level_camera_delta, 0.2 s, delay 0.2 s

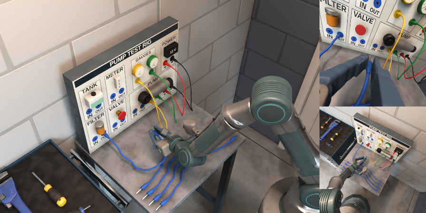R -19 1064 913, -53 34 78, 80 -10 59, 12. Base. Camera 2057, 0 71 70, 100 0 0

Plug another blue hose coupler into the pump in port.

R469523569500490501488 B500500500
